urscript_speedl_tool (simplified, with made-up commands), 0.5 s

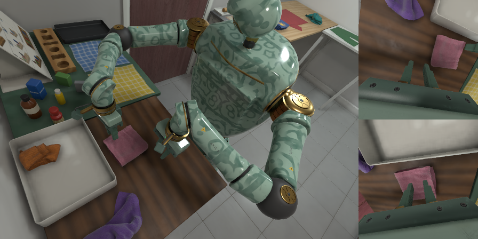R -117 623 381, 15 98 -13, -66 20 73, 26. L 61 583 307, -21 98 -3, -67 -12 73, 26. Base. Camera 716, 17 78 61, 98 -21 0

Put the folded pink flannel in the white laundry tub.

right: speedl(in_tool([-0.060, -0.065, -0.039, -0.29, -0.03, 0.11]), a=5)
right: rq_move(196)
left: speedl(in_tool([0.178, -0.139, -0.030, -0.10, -0.23, 0.29]), a=5)
left: rq_move(194)
set_base([0.000, 0.000, 0.000])
